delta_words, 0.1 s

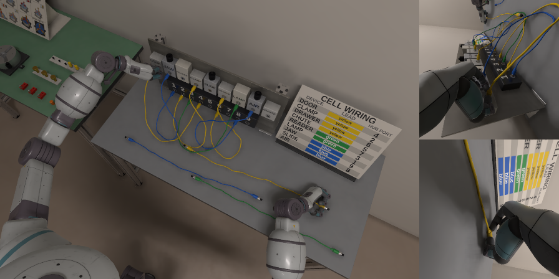R 503 1272 262, 72 62 -33, 47 -7 88, 7, tips 23 39 133, 27 78 135, 8 54 93. L -254 1068 861, 38 62 69, -88 0 47, 0, tips 24 -44 133, 29 -73 135, 9 -56 79. Base. Camera 1279, 0 91 42, 100 0 0

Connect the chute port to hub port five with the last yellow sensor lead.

R down 4 near 1 tipaway 0 close 1t501500500i499500499m500500499 L left 1 down 1 near 1 tipaway 0 close 1t502485493i501516491m500500500 B500500500
